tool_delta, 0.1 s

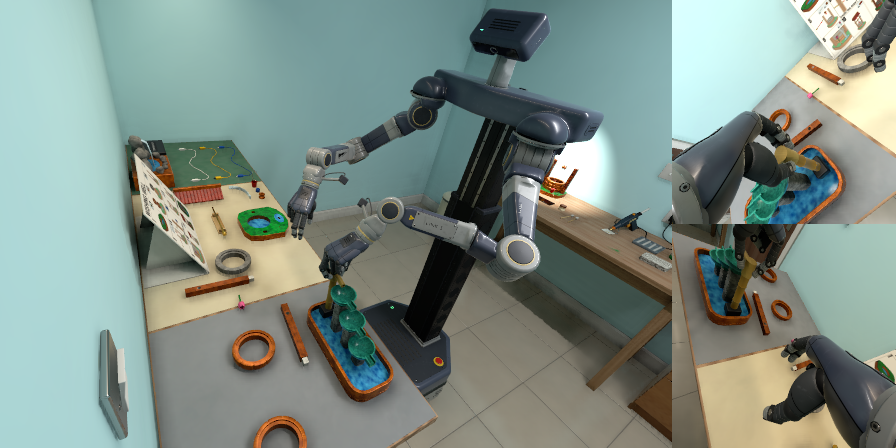R -21 615 892, 0 100 -1, -33 0 -95, 80, tips 15 -1 124, 24 94 125, 6 94 125, -10 40 66, -22 39 59. L 82 600 673, 0 100 0, 95 0 32, 16, tips 14 -30 124, 24 -60 126, 6 -62 125, -10 -43 56, -22 -42 51. Base. Camera 789, 8 55 83, 99 -14 0

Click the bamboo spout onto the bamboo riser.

R500500500500500500501t500500500i500500500m500500500r500500500l501500499 L500500497500500500485t501493498i499506498m500504499r500501502l501501501 B500500500
